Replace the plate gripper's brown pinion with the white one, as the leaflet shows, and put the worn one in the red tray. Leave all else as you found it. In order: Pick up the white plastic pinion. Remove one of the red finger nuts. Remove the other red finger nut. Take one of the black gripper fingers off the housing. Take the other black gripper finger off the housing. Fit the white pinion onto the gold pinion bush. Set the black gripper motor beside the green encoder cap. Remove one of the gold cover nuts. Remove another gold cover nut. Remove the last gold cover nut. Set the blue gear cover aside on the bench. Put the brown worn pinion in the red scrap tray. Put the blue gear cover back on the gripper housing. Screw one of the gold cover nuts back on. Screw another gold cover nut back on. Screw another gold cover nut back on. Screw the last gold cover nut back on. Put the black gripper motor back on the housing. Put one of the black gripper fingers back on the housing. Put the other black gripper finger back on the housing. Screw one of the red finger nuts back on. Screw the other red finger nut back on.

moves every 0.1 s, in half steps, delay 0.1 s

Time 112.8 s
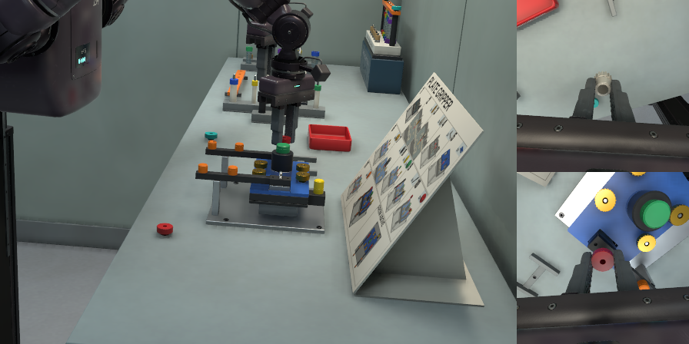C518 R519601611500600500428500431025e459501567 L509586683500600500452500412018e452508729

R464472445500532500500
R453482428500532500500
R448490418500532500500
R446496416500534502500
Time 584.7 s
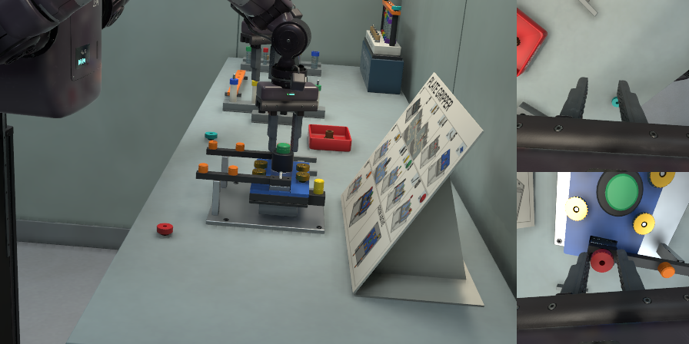C518 R519606611500600500406500466033e461506566 L509586683500600500417500444036e452510730

R496498500500438500500
R496498500502480500500
hold
hold
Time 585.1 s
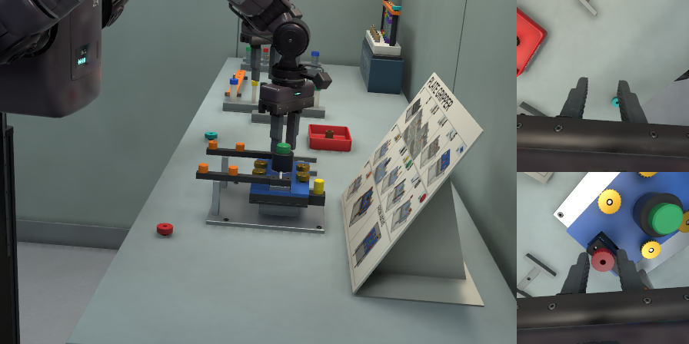C518 R519606612500600500433500426033e460503568 L509586683500600500417500444036e452510730

R498498498500500500467
hold
hold
hold
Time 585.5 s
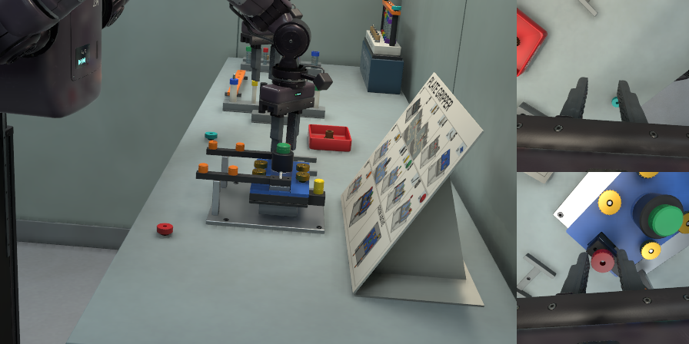C518 R519606611500600500433500426033e460503568 L509586683500600500417500444036e452510730

hold
hold
R496498498500508500500
R496498498500548500500
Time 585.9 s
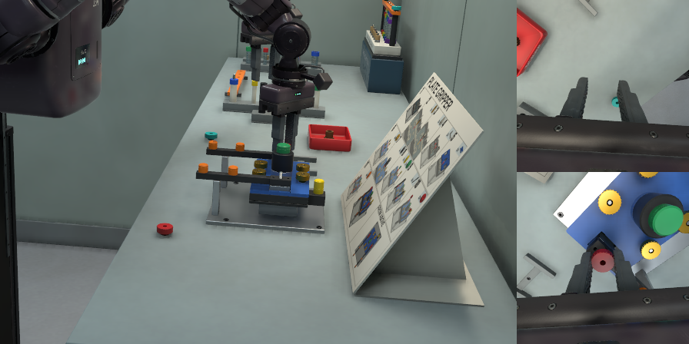C518 R519606611500600500433500426026e460503568 L509586683500600500417500444036e452510730

R498498498500588500500
R498498498500604500500
R496498498498608500500
R496498498500610500500
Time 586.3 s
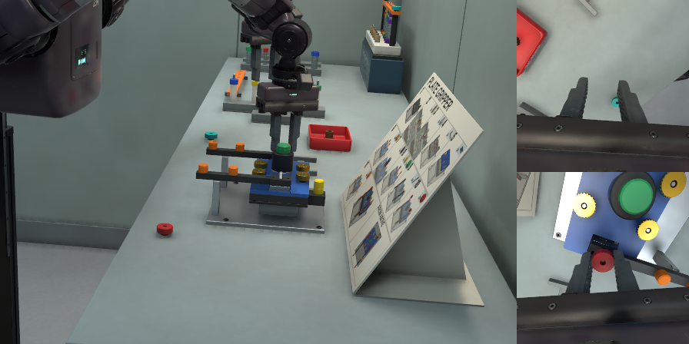C518 R519606611500600500404500472026e462507565 L509586683500600500417500444036e452510730

R496498500500608500500
R498498498500608500500
R496500498500608500500
R496498498500610500500
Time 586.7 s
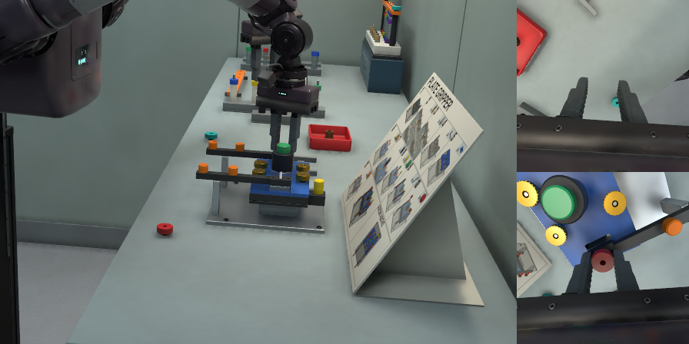C518 R519606611500600500415500553026e465513561 L509586683500600500417500444036e452510730

R496498498500610500500e508518501
R496500498500608500500e504508506
R496498500500608500500e503506508
R496498500500608500500e503506508
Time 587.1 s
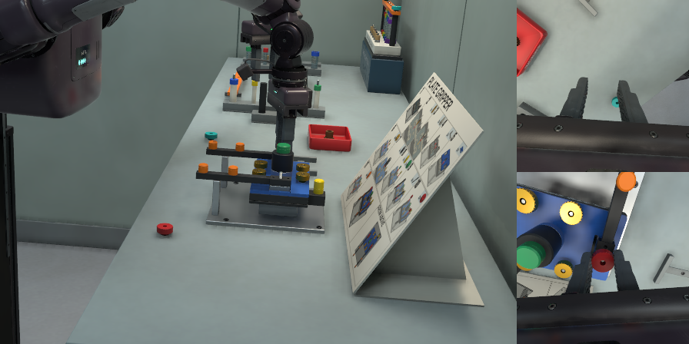C518 R519606611500600500482500598026e467517559 L509586683500600500417500444036e452510730

R496500500500610500500e503504508
R496498498500610500500e501502508
R496498498500608500500e501500508
R498498498500608500500e504506506
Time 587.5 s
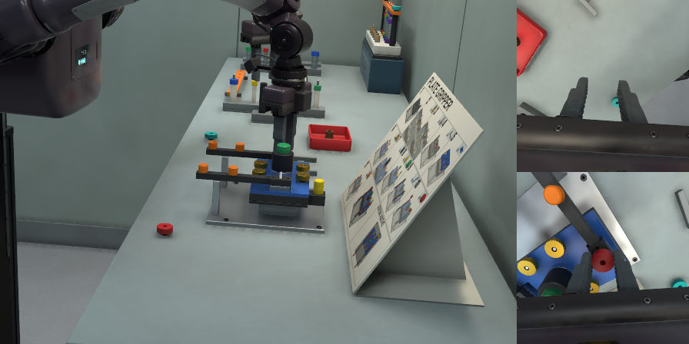C518 R519606611500600500561500579026e467517560 L509586683500600500417500444036e452510730

R498500498500610500500e502506504
R496498498502610500500e502502506
R496500498500608500500e502504504
R498500498500610500500e504508504
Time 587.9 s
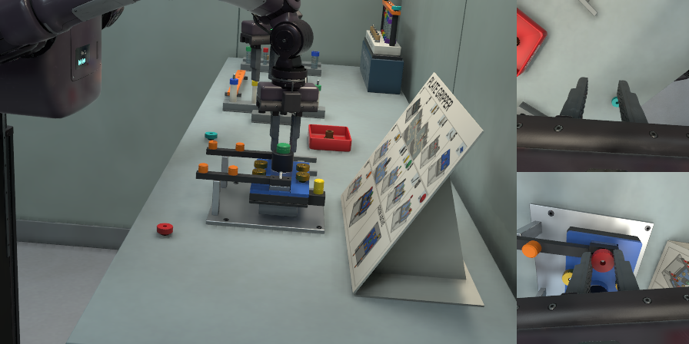C518 R519606611500600500600500508026e467517560 L509586683500600500417500444036e452510730

R498500498500610500500e502502506
R498500498500608500500e500498506
R498500498500608500500e502504504
R498500498500610500500e502506504
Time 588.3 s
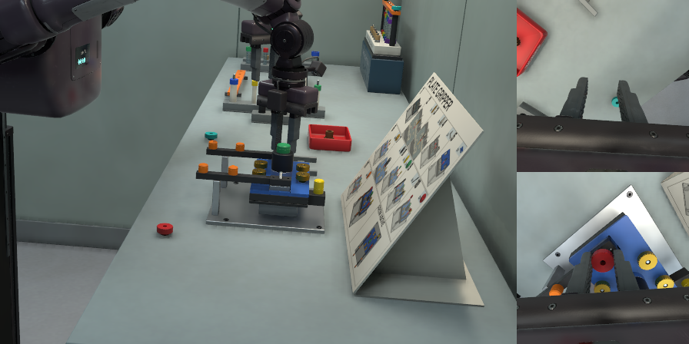C518 R519606611500600500573500431026e467517560 L509586683500600500417500444036e452510730

R498500498500602500500
R496500498500562498500
hold
R496500498500502500500
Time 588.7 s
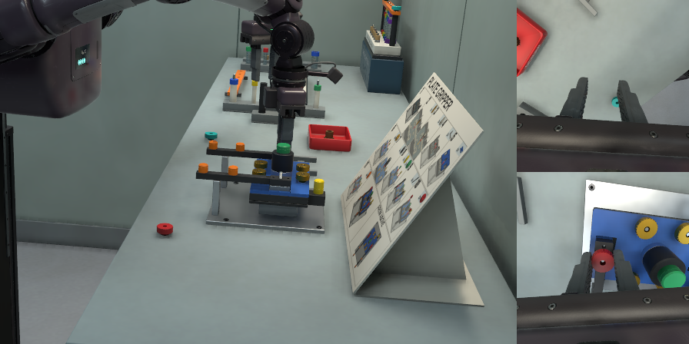C518 R519606611500600500513500401026e468519559 L509586683500600500417500444036e452510730

hold
hold
R496500498500500500514
R496500498500500500508
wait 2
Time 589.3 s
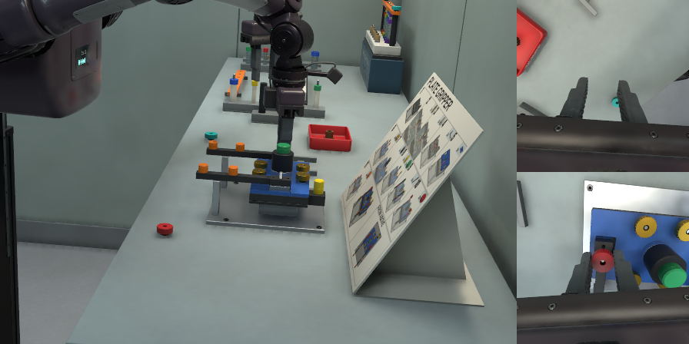C518 R519606611500600500512500401026e468519559 L509586683500600500417500444036e452510730

hold
hold
R498498500500492500500e499496510
R498498500500454500500e495484514
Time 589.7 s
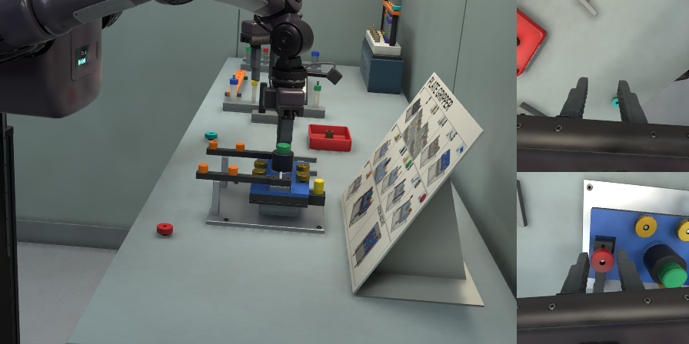C518 R519606611500600500512500401034e468519559 L509586683500600500417500444036e452510730

R498498500500414500500
R498498498500396500500
R496498498500392500500e489476517
R498498498502390500500
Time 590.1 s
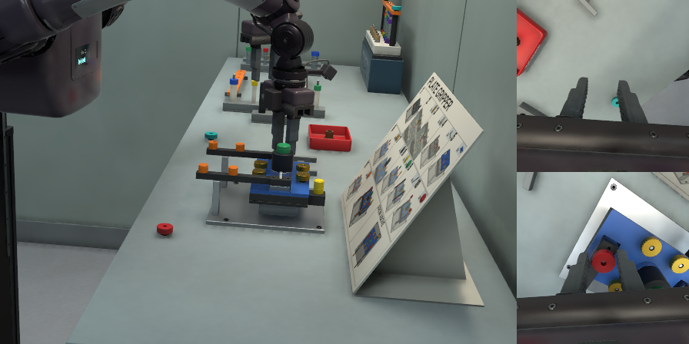C518 R519606611500600500562500422034e466515561 L509586683500600500417500444036e452510730

R498498498500390500500
R498498498500392498500e486474523
R496498498500392500500
R496498498500392500500e495492512
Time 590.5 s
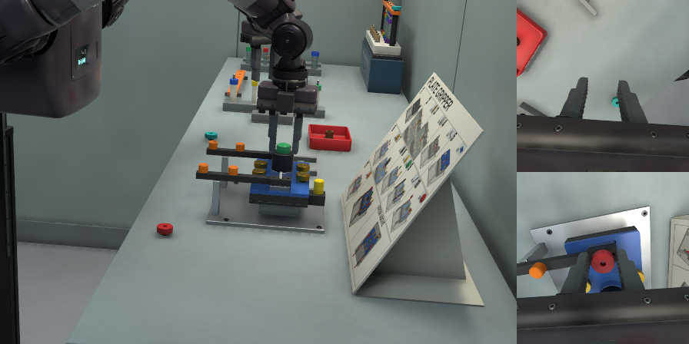C518 R519606611500600500600500494034e463508565 L509586683500600500417500444036e452510730

R496498498502392500500e502502502
R498498498502392500500e502504502
R498498498500392500500e502504504
R498498498500392500500e502504504
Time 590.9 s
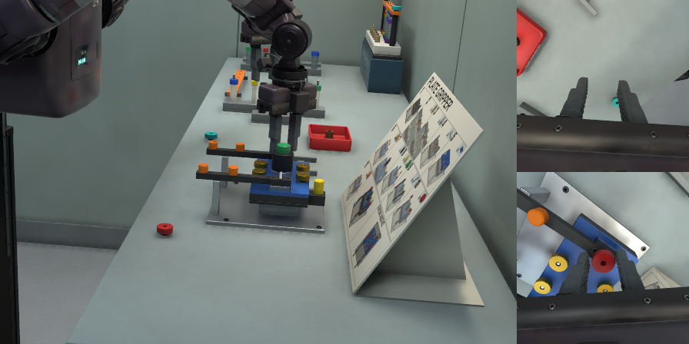C518 R519606611500600500572500570034e462507566 L509586683500600500417500444036e452510730

R496498500500390500500e502504502
R496500500500390498500e502502504
R498500498500392500500e502504504
R498498498500392500500e502504504
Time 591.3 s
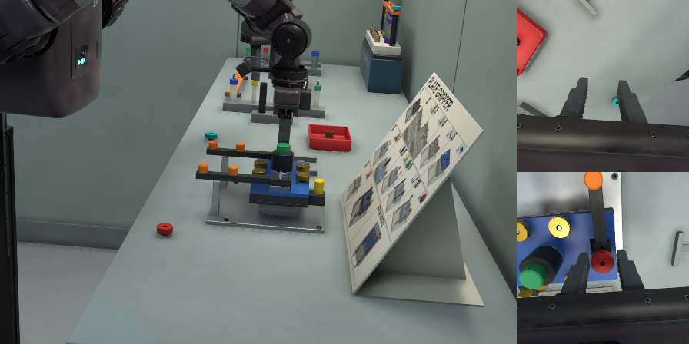C518 R519606611500600500496500600034e462506566 L509586683500600500417500444036e452510730

R498498498502392500500e502504504
R498498498500392500500e502504502
R498498498500392500500e504504504
R496498498500390500500e504504504
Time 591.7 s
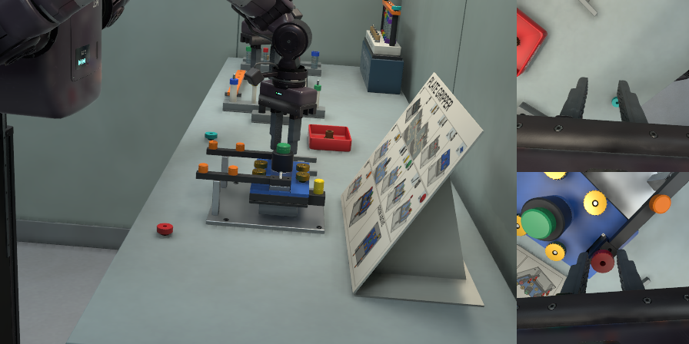C518 R519606611500600500424500565034e462507566 L509586683500600500417500444036e452510730

R496500498500390500500e502502506
R496500498500392500500e502504504
R498498500500392500500e502504506
R498498500500392500500
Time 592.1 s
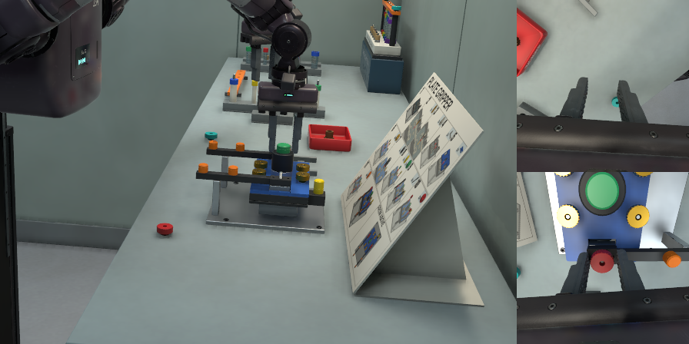C518 R519606611500600500401500487034e462506566 L509586683500600500417500444036e452510730

R498498498500398500500
R496498498500436500500
hold
hold
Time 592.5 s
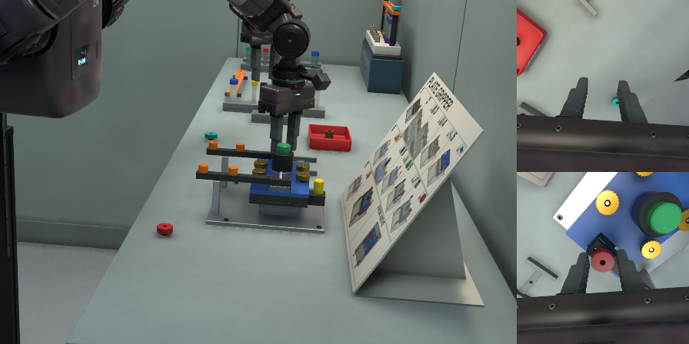C518 R519606611500600500432500427034e460503569 L509586683500600500417500444036e452510730

hold
R498498498500500500467
hold
hold
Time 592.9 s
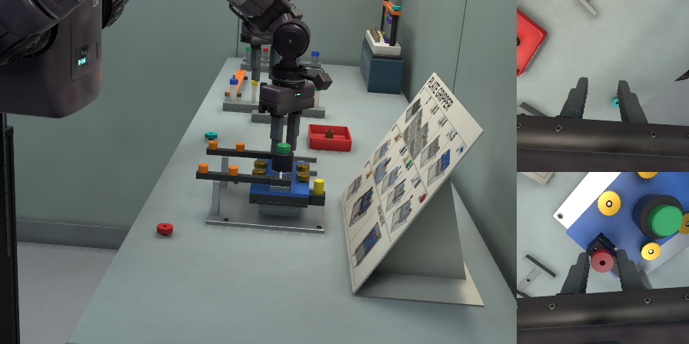C518 R519606611500600500433500426034e460503569 L509586683500600500417500444036e452510730

hold
hold
hold
hold
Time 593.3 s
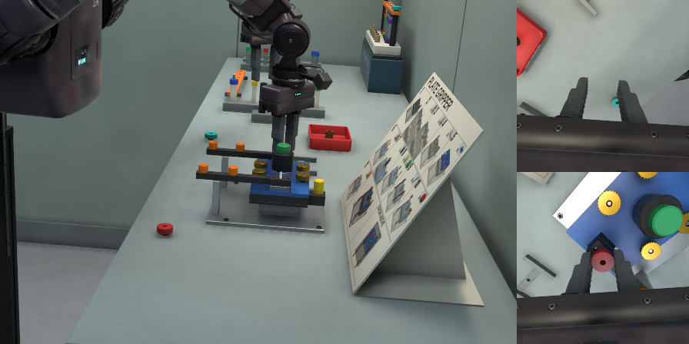C518 R519606611500600499433500426026e460503569 L509586683500600500417500444036e452510730

hold
R496500498502526500500
R498500500502570500500
R498500498500598500500
R498500498500608500500
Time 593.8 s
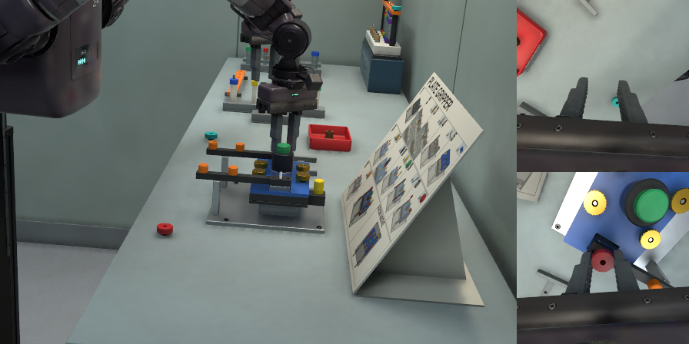C518 R519606611500600500412500453026e461505567 L509586683500600500417500444036e452510730

R498500498500610500500
R496500500500608500500
R496500500500608500500
R496500500500610500500
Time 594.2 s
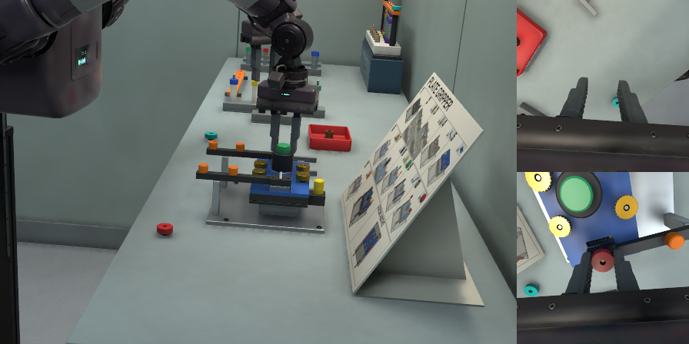C518 R519606611500600500406500534026e464511563 L509586683500600500417500444036e452510730

R498500498500610500500
R498500498500608500500
R496500498500608500500e506514500
R496500498500608500500e500498506
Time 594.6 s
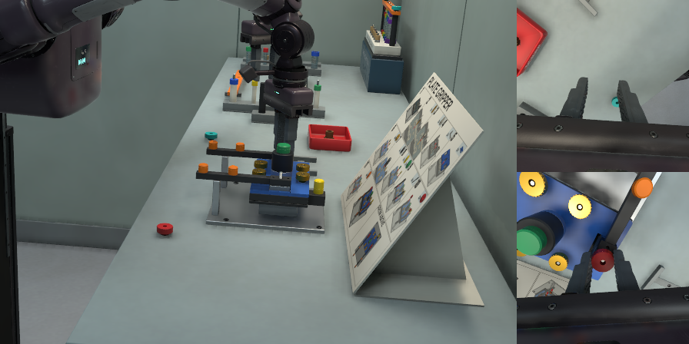C518 R519606611500600500463500593026e467517560 L509586683500600500417500444036e452510730

R496500498500608500500
R496500500500610500500e504506506
R498500500500610500500e499496512
R498500500500608500500e501500510
